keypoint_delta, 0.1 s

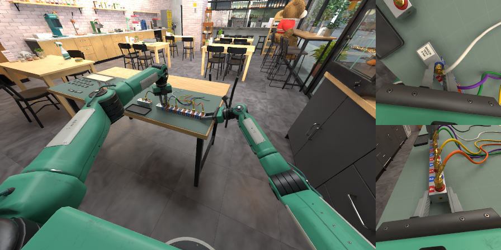R 101 452 624, -86 38 35, 38 0 93, 35. L -159 423 736, 0 100 -1, 90 0 43, 18. Camera 472, 0 64 77, 100 0 0

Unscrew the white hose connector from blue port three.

R500500500504501509496500490 L500500500501500500501500501
